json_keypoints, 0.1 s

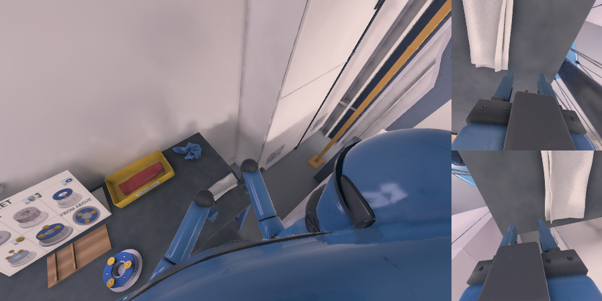R 385 -256 47, 0 1 -100, 98 21 0, 46. L 326 -35 48, 0 -1 -100, -95 -32 0, 50. Base. Camera 97 -28 888, 54 -22 -81, -38 -92 0
{"right": {"points": [384.8, -257.9, 167.2, 353.0, -263.1, 47.1, 417.1, -249.7, 47.4]}, "left": {"points": [325.9, -34.1, 168.3, 293.0, -46.3, 48.3, 359.7, -23.8, 48.4]}, "base": [0.0, 0.0, 0.000]}

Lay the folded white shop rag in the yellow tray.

{"right": {"points": [389.7, -258.1, 170.6, 357.0, -257.6, 50.5, 422.4, -252.9, 50.7]}, "left": {"points": [330.1, -31.4, 171.5, 301.5, -48.4, 51.5, 361.3, -19.3, 51.6]}, "base": [-0.2, -0.1, 0.000]}
